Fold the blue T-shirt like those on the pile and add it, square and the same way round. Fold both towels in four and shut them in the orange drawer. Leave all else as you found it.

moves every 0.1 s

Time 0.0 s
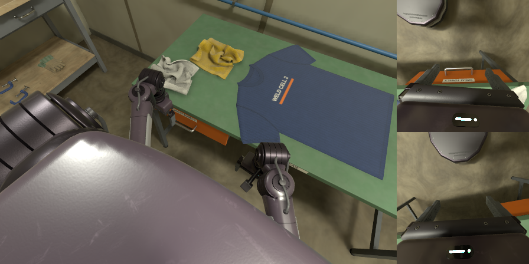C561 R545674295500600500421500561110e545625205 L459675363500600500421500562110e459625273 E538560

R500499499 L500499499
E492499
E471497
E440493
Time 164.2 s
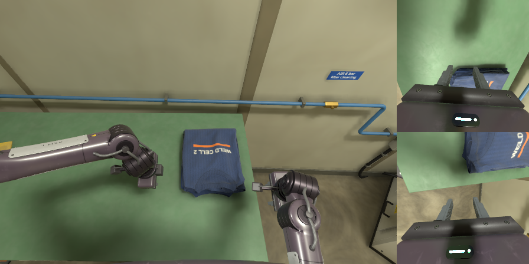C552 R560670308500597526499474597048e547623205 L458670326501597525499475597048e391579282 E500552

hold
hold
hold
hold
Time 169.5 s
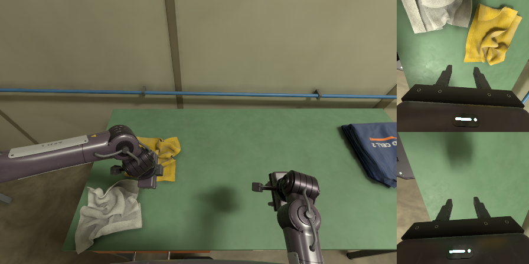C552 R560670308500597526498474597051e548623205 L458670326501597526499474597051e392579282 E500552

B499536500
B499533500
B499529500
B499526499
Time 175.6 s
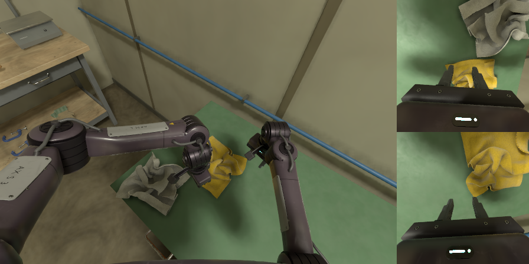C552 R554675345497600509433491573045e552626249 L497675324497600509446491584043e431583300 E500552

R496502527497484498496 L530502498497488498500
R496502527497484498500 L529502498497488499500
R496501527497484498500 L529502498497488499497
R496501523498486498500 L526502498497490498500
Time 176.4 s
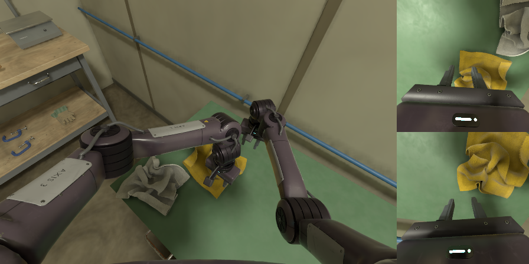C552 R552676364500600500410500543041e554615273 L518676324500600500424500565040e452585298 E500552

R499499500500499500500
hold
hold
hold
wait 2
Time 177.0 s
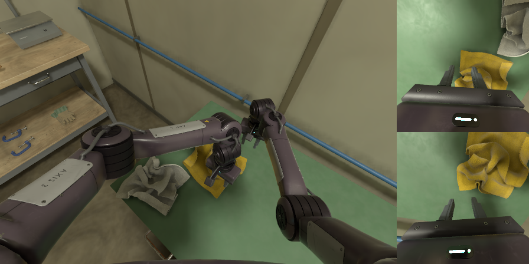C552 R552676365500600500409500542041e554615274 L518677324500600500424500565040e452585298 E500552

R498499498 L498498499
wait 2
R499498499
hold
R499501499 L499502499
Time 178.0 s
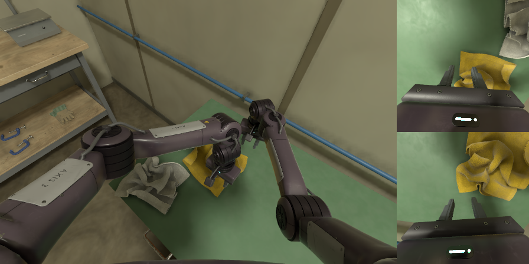C552 R552677365500600500409500542041e554615274 L518677324500600500424500564040e452585299 E500552

R499523499e501518504 L498524499e503522499
R499519499e500518503 L499520499e502520500
R499518499e500518503 L499518498e502520500
R499519498e500518503 L499518498e502520500
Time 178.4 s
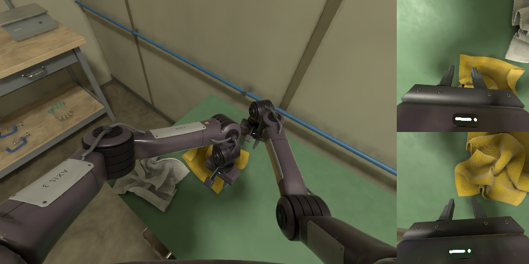C552 R552678365500600500409500542041e554615274 L518678324500600500424500565040e453586298 E500552

R499515498e500518503 L499515499e501518501
R499507499e500513503 L499508499e501512501
hold
L499499499
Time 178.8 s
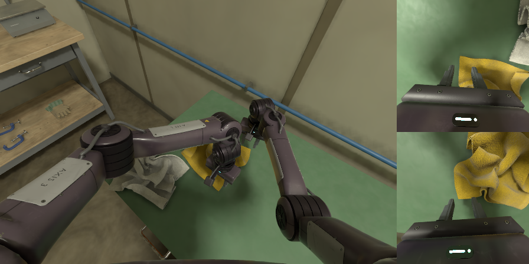C552 R552676365500600500409500542041e554615274 L518676324500600500424500565040e452585299 E500552

hold
hold
R499501499
R500504499 L498504499501500501500
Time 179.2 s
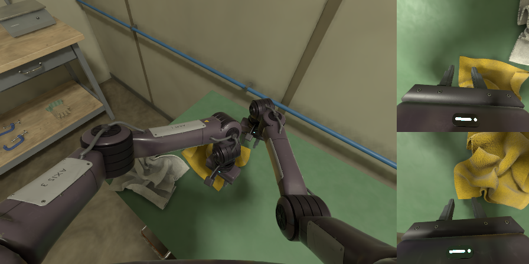C552 R552677365500600500409500542041e554615274 L518676324500600500424500565040e452585299 E500552

R500508499501499501500 L498508499
R499512500502499502500 L497513499501499501500
R499517501501499503500 L496517500502499502500
R499518501501498503500 L496519500503500502500
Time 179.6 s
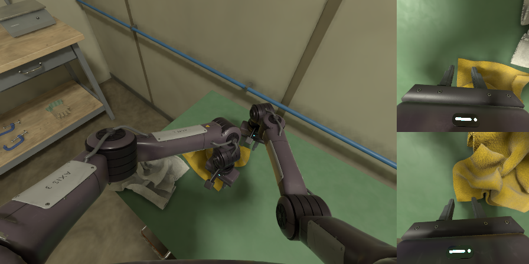C552 R552682366497600501409497541041e554614275 L517682324498600502423497564040e454587297 E500552

R499517501502498502500 L496518500502500502500
R499514501502499502500 L497514500502500502500
R499509500 L498510498
R500504499
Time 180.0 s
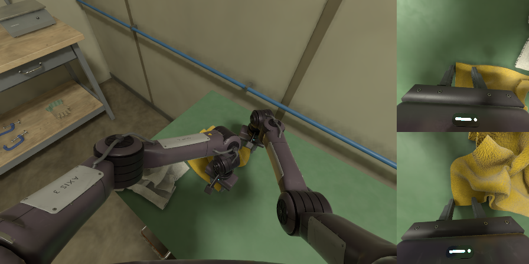C552 R552689366494600503408493539041e555613276 L516689324495600504423493564040e457590295 E500552

L498500499
hold
hold
R499499499500499500500
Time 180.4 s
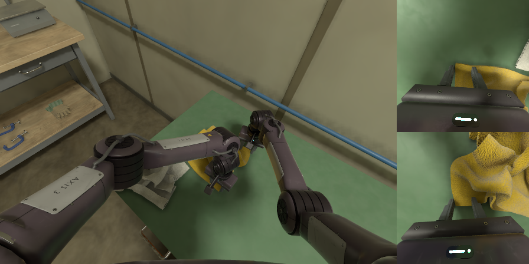C552 R552690366494600503408493539041e555613276 L516689324495600505423493564040e457590295 E500552

R499500499 L499500499
R499500498 L499501499
R499500498
R499501498 L499500499
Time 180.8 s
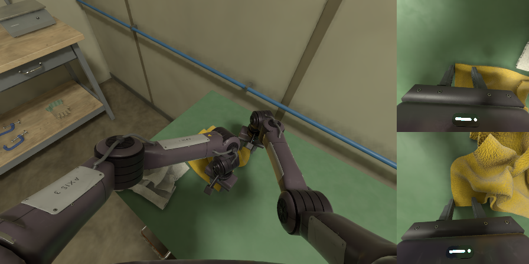C552 R552690366494600503408493539041e555613277 L516690324495600505423493564040e457590295 E500552

L499500499
R499501499 L499501498
hold
R499501498 L499501499
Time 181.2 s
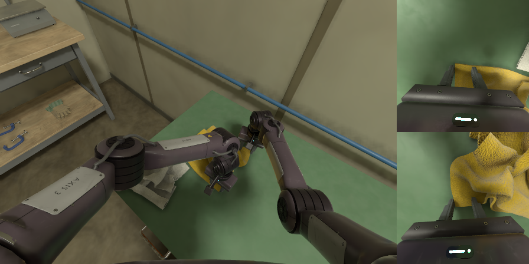C552 R552691367494600503408493539041e555613277 L516690324495600505423493564040e457590295 E500552

R499502498
hold
R499503498 L499501499
R499503498500500500490 L499501500500500501490
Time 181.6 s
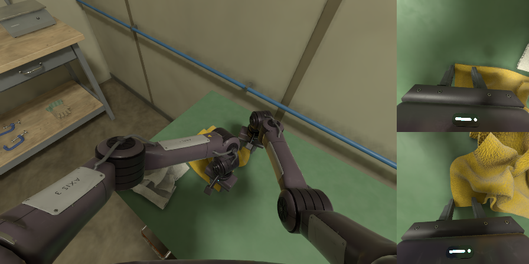C552 R552691367494600503408493538041e555613278 L516691325495600505423493564040e458590295 E500552

R499503498500500500490 L499501500500500501490
R499503498500500501490 L499501499500500500490
hold
L498502500500500500494
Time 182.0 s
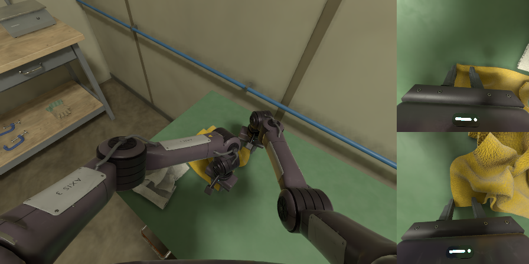C552 R552691367494600503408493538041e555613278 L516691325495600504424493564030e458590295 E500552

hold
hold
R499502498500500500490
R498502498
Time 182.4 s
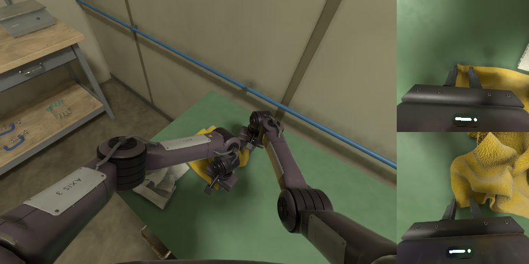C552 R552691367494600503408493538031e555613278 L516691325495600504424493564025e458590295 E500552

R498503499
R498503498500501501494
hold
R499503498500500500500
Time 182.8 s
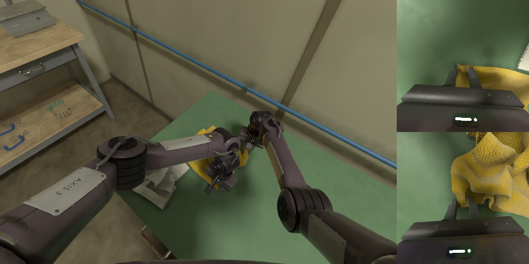C552 R552691367494600503408493539025e555613278 L516691325495600504424493564025e458590295 E500552

hold
R499503498500500500490 L498501499501499500490
R499503498500500500490 L498501499501499500490
R498503498500500500497 L498502500500500500490
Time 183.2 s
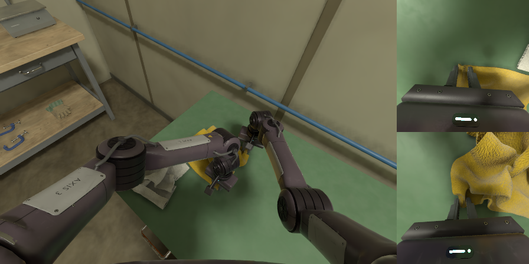C552 R552691367494600503408493539014e555612278 L516691325495600505423493564016e458590295 E500552

L498502500500500500490
hold
hold
L498501499
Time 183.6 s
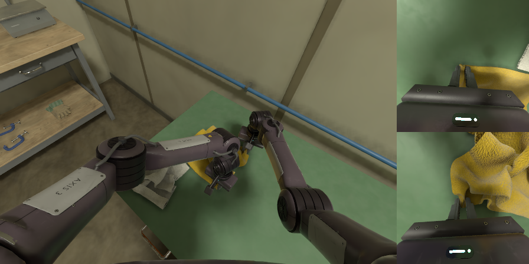C552 R552691367494600503408493539013e555612278 L516691325495600505423493564012e458590295 E500552

hold
R499502497500500501493 L498501499500500500494
R499502497500500501493 L499502499500500500494
R499503498500500500493
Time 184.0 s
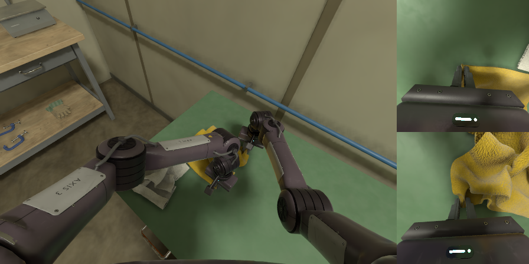C552 R552691367493600503408493539013e555613278 L516691325495600505423493564005e458590295 E500552

L498501499
hold
L498501500500500500490
hold
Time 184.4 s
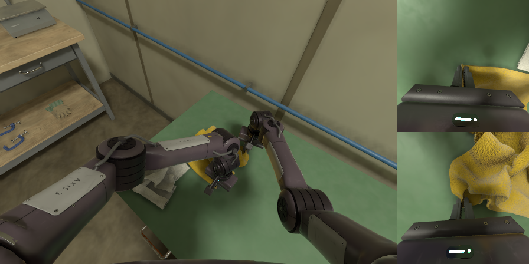C552 R552691367494600503408493539006e555613278 L516691325495600505423493564004e458590295 E500552

R499502497 L498502499
hold
R499503498 L498501499
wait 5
R499502498 L498502499
hold
hold
hold
L498501499
R499503498
hold
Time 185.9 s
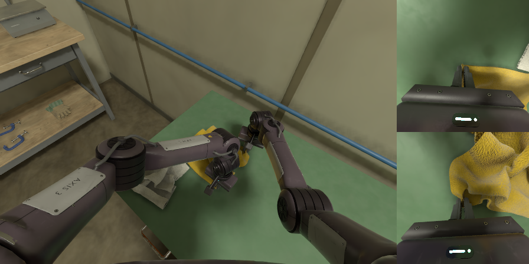C552 R552691367493600503408493539006e555613278 L516691325495600505423493564004e458590295 E500552

hold
R499502497 L498502499
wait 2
R499503498
hold
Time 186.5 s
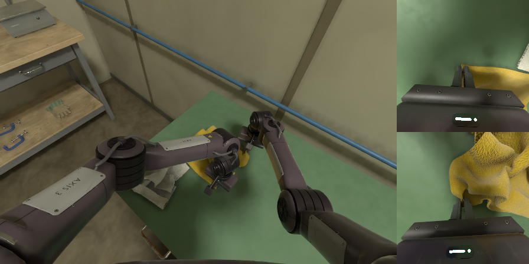C552 R552691367493600503408493539006e555613278 L516691325495600505423493564004e458590295 E500552

L498501499
hold
L498502499
hold
R499502498
hold
hold
hold
R499503498
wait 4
R499502498
hold
hold
R499503498
hold
hold
R499502498
hold
hold
hold
R499503498
hold
hold
R498498498500501500500 L498496499
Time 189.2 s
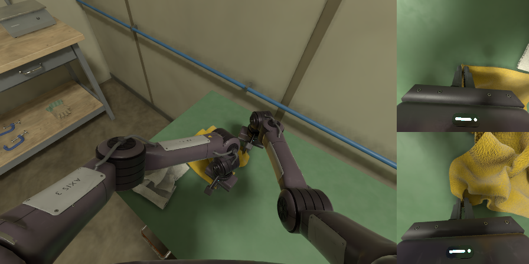C552 R552691367493600503408493539006e555613278 L516691325495600505423493564004e458590295 E500552

R498492498500502500500 L498490500500500501500
R498483500500504501490 L498483500
R498476500501505501500 L498476499500500501500
R498469500501506501500 L497470499501500501500
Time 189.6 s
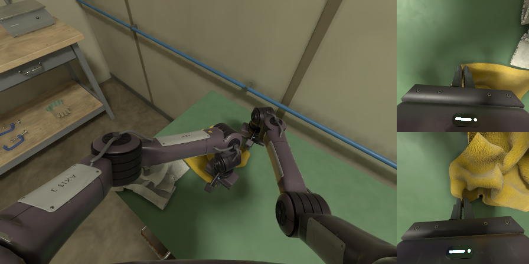C552 R551684367493600504410492543006e554614275 L516684325493600505424492564004e456588296 E500552

R498465500501507501500 L496466499501500502500e497483509
R499464501502509503500 L495464501502502503500e500473512
R500465501503510504500 L494465502504505504500e502467513
R501465502504511505500 L492465503505506505500e502464512
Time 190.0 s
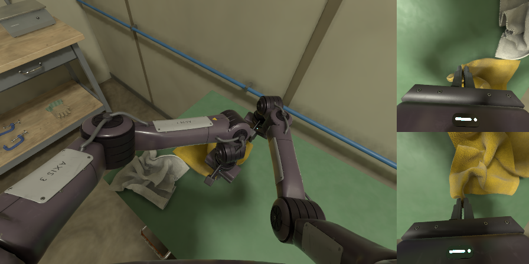C552 R551669368489599509417486554004e551616272 L514669326490599510426486566004e454577302 E500552

R502465501505512506500 L489465504505507505500e502464510
R503465501505512506500 L487466506505507506500e501460508
R503466501505512506500 L485467507506507506500e502460506
R503467501505512506500 L485467508506508505500e500459504
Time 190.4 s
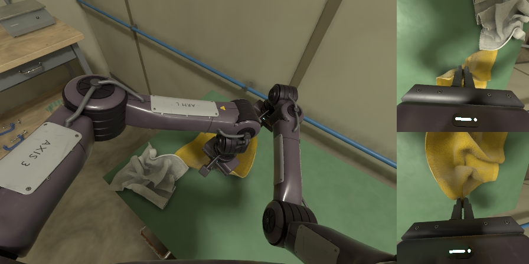C552 R553654369483597519430475567004e546617271 L509653328483597520435474572004e454559306 E500552

R504467501505512506500 L485467509505507505500e500459501
R503467500505512505500e493495500 L485467509505507506500e502459498
R503467499506513505500 L486467509506508505500e502457495
R502469497506512504500 L486468510507510504500e495462494
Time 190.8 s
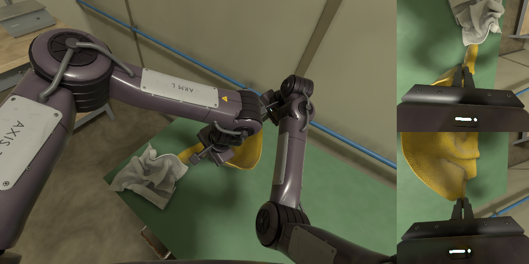C552 R555640369479593530446463576004e542617269 L503640333479593530446463576004e454541305 E500552

R502466497507511503500 L486466512507511503500e489469495
R500467496507511502500 L486468513507511503500e485474495
R500468496508512502500 L486468514508511502500e483478495
R500469495508512502500 L486469514508512502500e480479494
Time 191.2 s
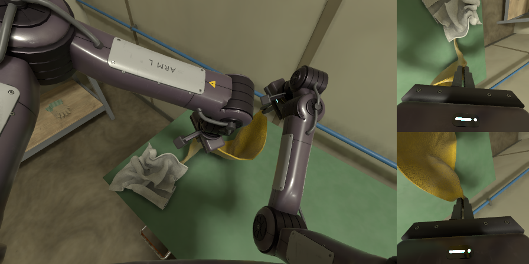C552 R556626368482588544461453579004e541618267 L497625339481588543461453579004e447528302 E500552

R500469494507511503500 L486469514507512502500e479480493
R500469493507511503500 L485470514507511503500e478481492
R500470492507511502500 L485470515508511503500e477482491
R499470491507511502500 L485471516508511502500
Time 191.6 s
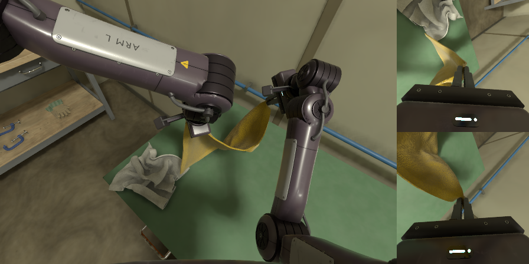C552 R556612366488582556477443579004e543620264 L491612346487582556477443579004e437519299 E500552

R498470491507511502500 L485471517507511502500
R498471490507510502500 L484471517507511502500
R498472490507510502500 L484472517507510502500
R498476490506509502500 L487476515506509502500
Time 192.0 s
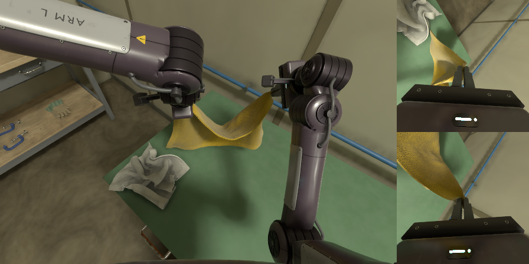C552 R556599362495576565491435575004e551622262 L485599354494575565492434575004e425513294 E500552

R499481491505508502500 L490480512505508502500e482494490
R499486493504506502500 L492485509504506501500e487495492
R499490495503503501500 L494490506503504501500
R500494497502502501500 L497495503
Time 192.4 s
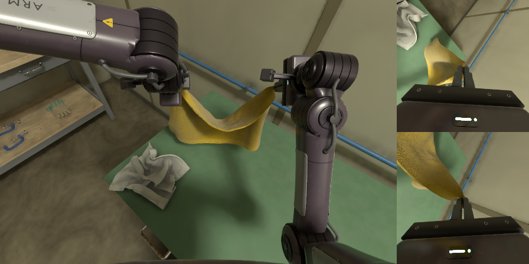C552 R555593359500571570499430571004e557622261 L481593359499571570500430571004e418511290 E500552

R500498498 L499498500
hold
hold
hold
